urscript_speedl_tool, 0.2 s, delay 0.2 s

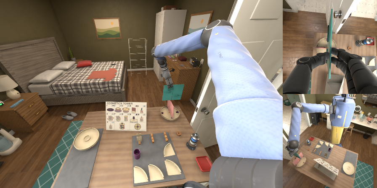R 271 509 876, 37 93 -6, 5 -8 -100, 0, tips 0 -10 176, 15 10 178, -15 9 178. Head -26 34. Camera 913, -1 57 82, 100 2 0

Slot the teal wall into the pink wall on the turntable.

speedl(in_tool([-0.007, -0.003, 0.021, 0.00, 0.00, 0.00]), a=5)
rq_move(255)
set_thumb([0.000, 0.000, 0.000])
set_index([0.000, 0.000, 0.000])
set_middle([0.000, 0.000, 0.000])
set_head([0.00, 0.00])
